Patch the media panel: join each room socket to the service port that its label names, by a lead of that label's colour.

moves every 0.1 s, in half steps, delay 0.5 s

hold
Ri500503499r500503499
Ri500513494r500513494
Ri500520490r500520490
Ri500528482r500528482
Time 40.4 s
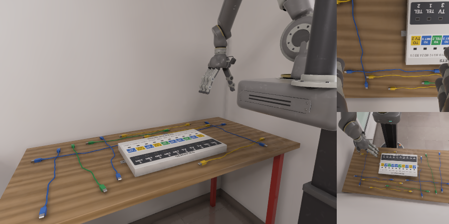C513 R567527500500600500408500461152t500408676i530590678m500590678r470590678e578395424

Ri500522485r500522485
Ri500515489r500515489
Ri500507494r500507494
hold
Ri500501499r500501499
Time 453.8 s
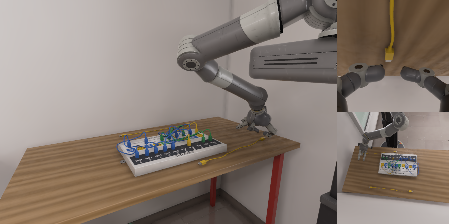C513 R628589496538582543438488578022t500476658i530625657m500522660r470625657e523487426

R498522497
R499524498
R500524500
R500524500
R502520499
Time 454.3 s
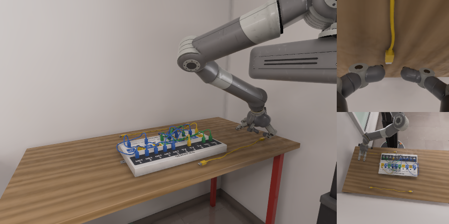C513 R627592495538582543438488578022t500476658i530625657m500522660r470625657e523489425

R500516500
hold
hold
R498502501t500503500m500496500
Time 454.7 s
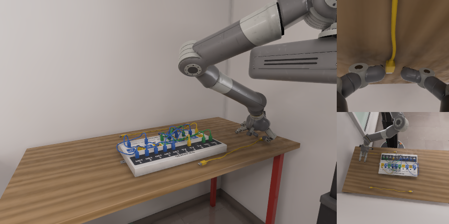C513 R627596495539582543438488578022t500476658i530625657m500522660r470625657e524493424

R497500500t500504500m500495500
hold
R500500500t500504500m500495500
Rm500495500
Rt500503500m500495500
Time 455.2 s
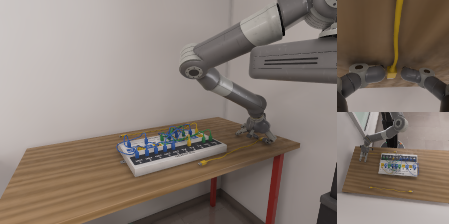C513 R628598495539582543438489578021t500477658i530625657m500521660r470625657e524494424

Rt500503500m500495500
Rt500501500m500500501
R500496500t500502498i500498502m500495497r500498502
R501484502502500499500i500495504r500495504
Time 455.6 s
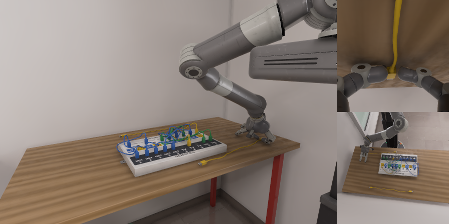C513 R627598495538582543438488578011t500481658i530625657m500515660r470625657e524494424

R501464502503502498500t500503498i500494505m500493496r500494505
R500434500508504497500t500504498i500493506r500493506e476462488
R499408498511506494500t500505498i500494504m500493497r500495504e469446481
R502392499513508490500i500494505m500492496r500494505e469432481
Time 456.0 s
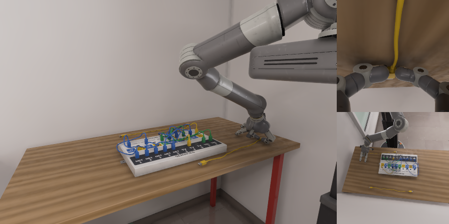C513 R627598495539582543438488578008t500482658i530625657m500513661r470625657e524494424

R503386500512510489500t500506497i500495503m500491496r500495504e469426478
R504386502510512487500i500497502m500490495e472418479
R504386502510514487500t500507496r500498501e480402487
R505388504509516486500t500508496i500499501m500489494e487390492
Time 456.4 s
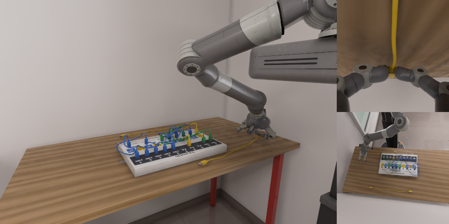C513 R627587495541579546439486578008t500482658i530618662m500513660r470618662e520487421

R509388506505516484500m500488494r500499500e496378495
R512394506500512487500i500498501m500487493r500499501e510380503
R514402505496508491500t500509495i500498501m500486492r500498501e523376508
R516410508492502496500e538366514
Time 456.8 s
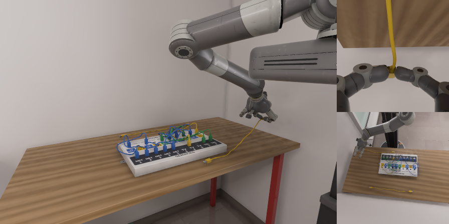C513 R628561495551571549444484581007t500482658i530612666m500513660r470613666e514468417

R520416507487496502500t500510494i500499501m500485491r500497502e557360520
R526426505482486513500e563380521
R528438504483478525500t500511494i500498502m500484490r500498502e565404524
R532448499487476527500e569420526
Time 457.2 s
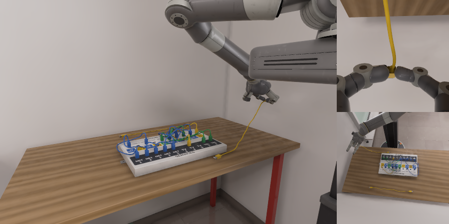C513 R630535496562565544451488586007t500482658i530610668m500513660r470611667e516442418

R535454497492480523500t500512493i500497502m500482489r500497501e571428525
R527470490496490515500e551450515
R514490485t500513492i500498501m500481488r500498501e522476503
R503500488i500497501m500480487r500499501
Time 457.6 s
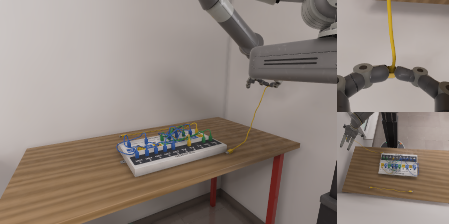C513 R635520497554573542445493583007t500482658i530610668m500513660r470609669e529416422

R499502496500502500500
Rt500514491i500497501m500479486r500497502
hold
Rt500515491i500498501m500478486r500497501
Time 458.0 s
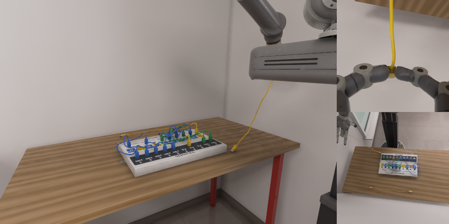C513 R641512495538582543437488577007t500482658i530607670m500513660r470606670e540405425

Ri500498501m500477485r500497501
hold
Rt500516490i500497502m500476484r500498501
hold
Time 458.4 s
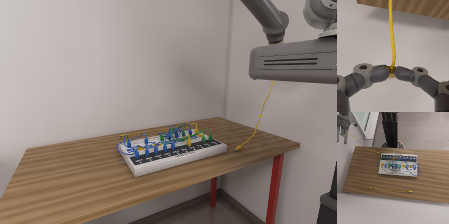C513 R641513495538582543438488578007t500482658i530603672m500513660r470604672e540404425

Rt500517489i500497502m500475483r500498501
Rt500517488m500474482r500497501
hold
Rt500518488i500498501m500473481r500497502
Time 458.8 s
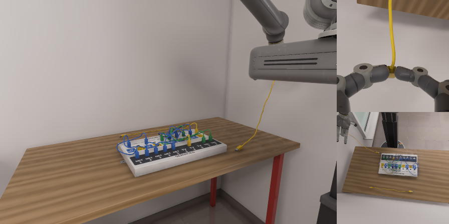C513 R641513495538582543438489578007t500482659i530601673m500512660r470601673e540405425

hold
Rt500519487i500497501r500498501
R497500500
R484502502500498503500
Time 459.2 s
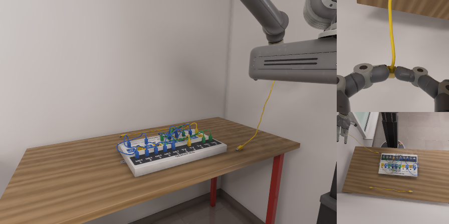C513 R641513495538582543438489578007t500482659i530598674m500513660r470598674e540405425

R466506505498498504500
R449510505498502507500
R434514504496506508500
R422518503496508508500
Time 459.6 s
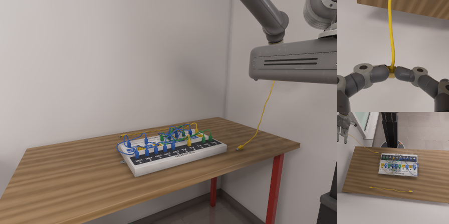C513 R641513495538582543438488578007t500482659i530596675m500512660r470596676e540405425

R416520500497510510500
R410522497499512508500e446536453
R402526493500514507500e437548442
R394528489504516509500e436552430
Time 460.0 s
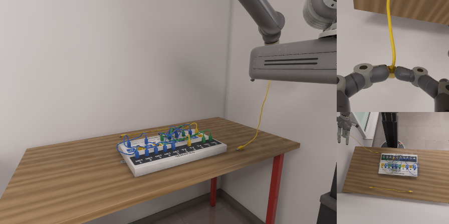C513 R630515496535584541440487579007t500482659i530595676m500512660r470595676e537404420

R388530483509518508500
R387534479513518510500
R384538474518520514500
R386538470521524519500e460560395
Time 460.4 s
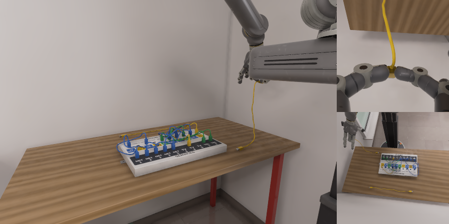C513 R610520495534587537448485584007t500482659i530595676m500512660r470595676e525411409

R388540466525526524500
R390542462528528531500
R395544459529530539500
R403546457528532544500e497550402
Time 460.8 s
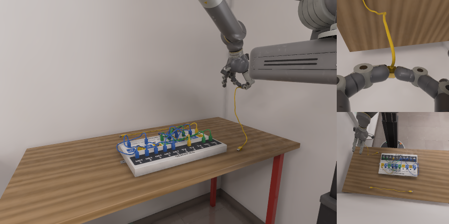C513 R588526491533586540460475588007t500482659i530595676m500512660r470595676e513424390

R412548458526534548500e501554407
R423546460521536552500e506552424
R434548462516536553500
R445550463512534553500
